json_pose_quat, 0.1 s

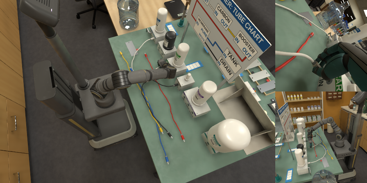R 494 59 45, 17 20 -96, 3 98 21, 9, tips 14 30 103, 20 52 105, 5 51 104. Base. Camera 124 -493 1043, 14 39 -91, 94 -34 0
{"arm": {"position": [0.494, 0.059, 0.045], "rotation": [0.082, 0.025, 0.991, 0.105], "gripper": 0.009, "thumb": [0.014, 0.030, 0.103], "index": [0.020, 0.052, 0.105], "middle": [0.005, 0.051, 0.104]}, "base": [0.000, 0.000, 0.000]}

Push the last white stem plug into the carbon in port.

{"arm": {"position": [0.516, 0.058, 0.046], "rotation": [0.084, 0.034, 0.990, 0.104], "gripper": 0.000, "thumb": [0.017, 0.050, 0.094], "index": [0.018, 0.040, 0.101], "middle": [0.004, 0.042, 0.100]}}
